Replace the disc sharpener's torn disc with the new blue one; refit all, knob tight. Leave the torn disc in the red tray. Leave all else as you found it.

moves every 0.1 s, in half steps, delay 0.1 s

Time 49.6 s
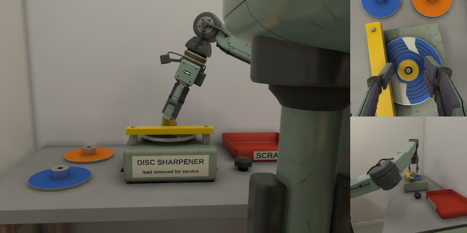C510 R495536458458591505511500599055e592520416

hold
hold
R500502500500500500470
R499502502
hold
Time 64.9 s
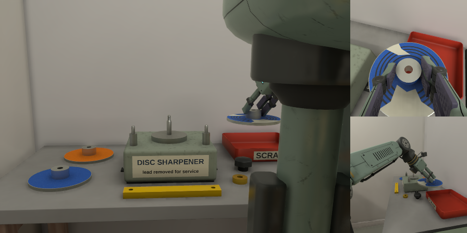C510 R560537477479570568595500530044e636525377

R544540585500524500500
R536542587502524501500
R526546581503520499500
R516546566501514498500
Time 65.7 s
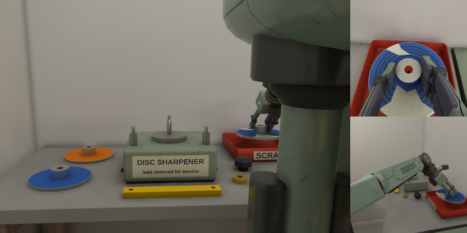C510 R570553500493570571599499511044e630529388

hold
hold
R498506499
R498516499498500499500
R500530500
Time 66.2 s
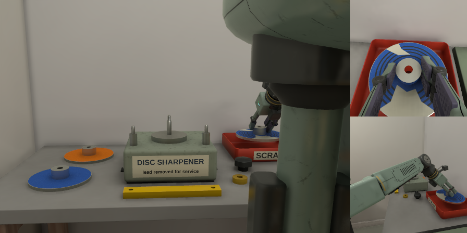C510 R569554500493570571599499511044e630529388

R500540500
R500546500
R500542500
R500530500
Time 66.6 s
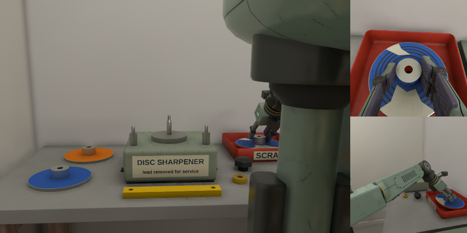C510 R569564500493570571599499511044e631534389

R499516497
R499508497
R500504500
hold
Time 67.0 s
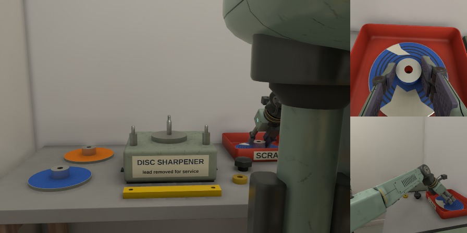C510 R569566500492570571599500511044e632535388

hold
R500504500498500499517
hold
hold
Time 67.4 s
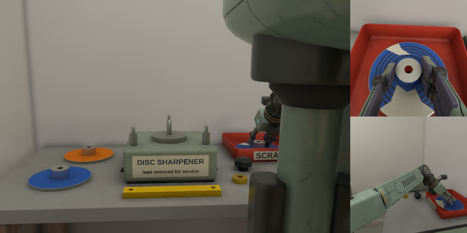C510 R569566500492570571599500511046e632535388

hold
hold
hold
R500490496
R502472489
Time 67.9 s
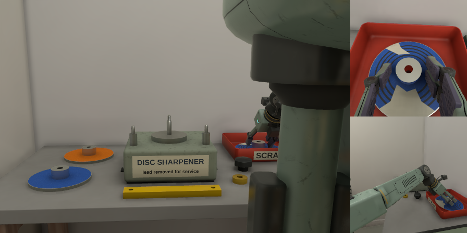C510 R569566500493570571599499511061e632535388

R500450481500498500500
R497432475500494500500
R483420471500490500500
R462414466500486500500
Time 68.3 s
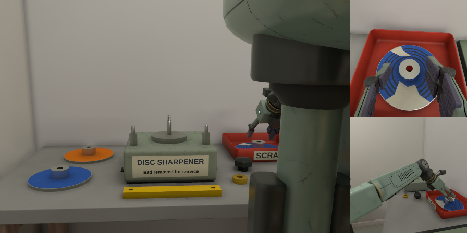C510 R569555496491570571599499514061e632529385

R443420463500482500500
R425428462500480500500
R414442464500480500500
R407454465500480500500
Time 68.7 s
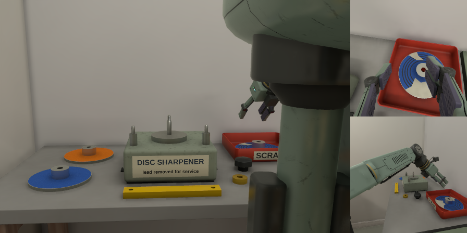C510 R555538488481570569596499527061e629522387

R403464467500480500500
R400470465500482500500
R398478464499482502500
R393484464499480502500e461490537
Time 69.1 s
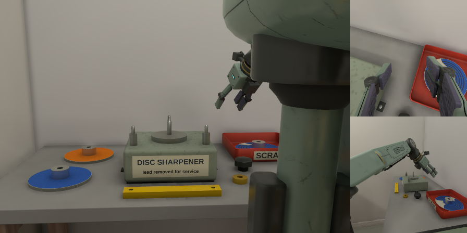C510 R535531480472570566592499540061e621516393

R393490464500480500500e457514551
R395494462502480501500e453518554
R396498460499480502500
R397500461500480500500
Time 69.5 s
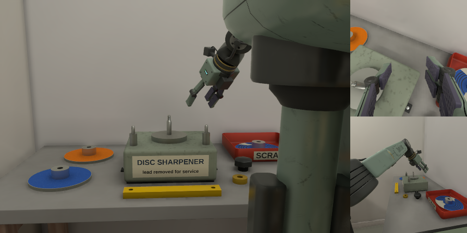C510 R512529472463570561585500553061e611517403

R397504458500480500500
R395508457502480501500e443498536
R401510459502482501500e439522547
R399514458499482502500e433526548
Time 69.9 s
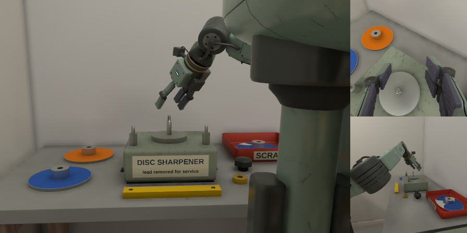C510 R490530463455570555577499564061e599517411

R399518455499480502500e433512537
R401522454500480500500e437502527
R404522454500482500500e436504524
R404526454499480502500e434506523
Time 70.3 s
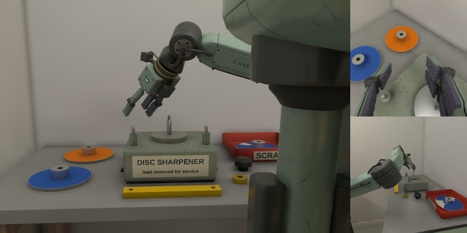C510 R468534454447570548567500574061e584519418

R406532455501480503503e436510520
R407536453501480503500e432514520
R409542454500482500500
R410548455500480500500
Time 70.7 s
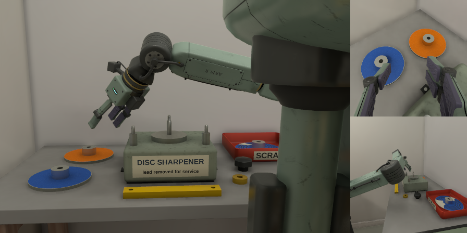C510 R451540445441570541557500582064e574521421

R421556461500482500500
R432566470499486502500
R449560483501492503500
R472546497
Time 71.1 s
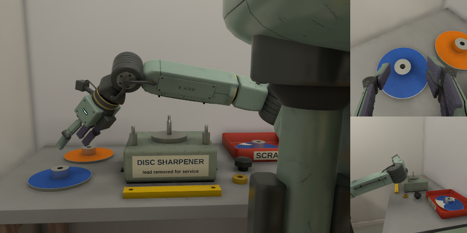C510 R432554436437570533546500589064e558527425

R489526503500500500500
R496510502
hold
hold
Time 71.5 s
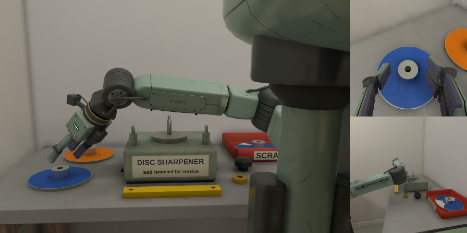C510 R429558436436570532545500589064e557529425

hold
R497510501
R495520501
R491530504
R490532505500500500487
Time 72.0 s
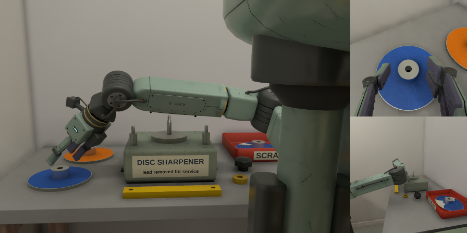C510 R428561436436570532545500589064e556531426

R491528504
R493520503
R495512501
R497506501
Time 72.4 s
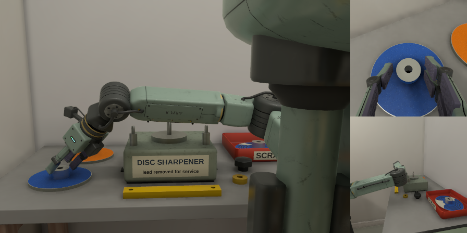C510 R426566437436570532545500589051e555533426

hold
R500500500500500500480
hold
hold
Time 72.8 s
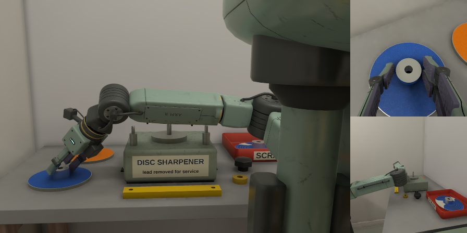C510 R426567437436570532545500589050e554533426

hold
hold
hold
hold
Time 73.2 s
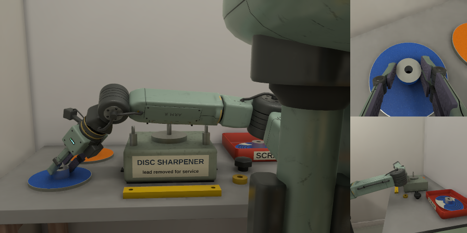C510 R426567437436570532545500589042e554533426

hold
hold
hold
R500480500
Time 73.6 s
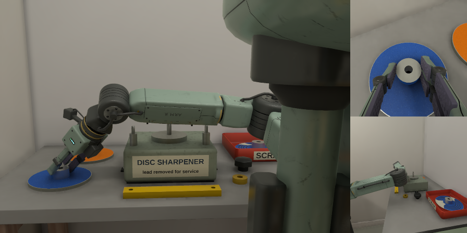C510 R426567437436570532545500589042e554533426

R502454501
R508422502502498501500
R519402504502496501500
R533398508500492500500
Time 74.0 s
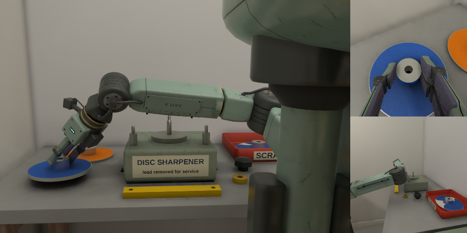C510 R427555438436570532544500590042e556527425

R544398513500490500500
R557410518500488500500
R573418523500488500500
R585432526500488500500
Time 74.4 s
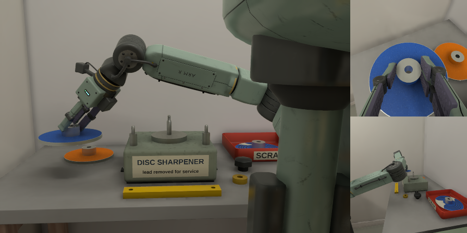C510 R437535441434570527537500593042e565522423

R594446526500488500500
R597460529500490500500
R603470530500490500500
R605480531500488500500e568532492
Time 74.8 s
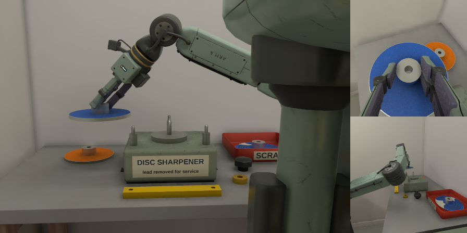C510 R457524446432570522530500596042e581524421

R605488531500488500500e566540491
R607498532500488500500
R605504531498490499500
R599510530498492499500
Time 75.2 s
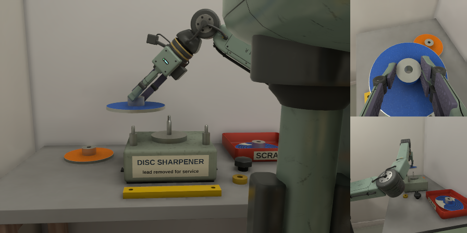C510 R480522453430569515521499598042e595532419

R587516527500494500500
R557520518
R532522510
R510514503
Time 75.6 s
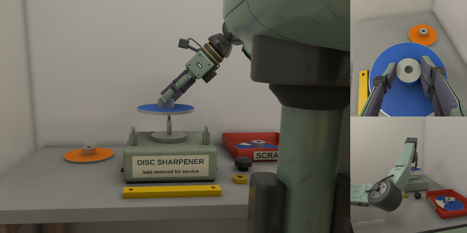C510 R496525457429569513517500598042e603538416

hold
R500500500
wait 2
R500502500
R500506500500498500500
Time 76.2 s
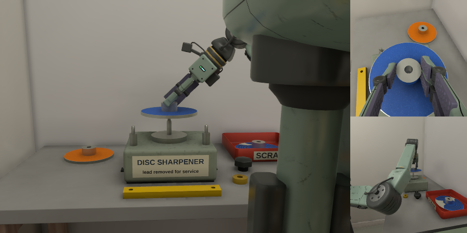C510 R496526457429570513517500598042e603539416

R500514500
R500524500
R500530500
R500530500
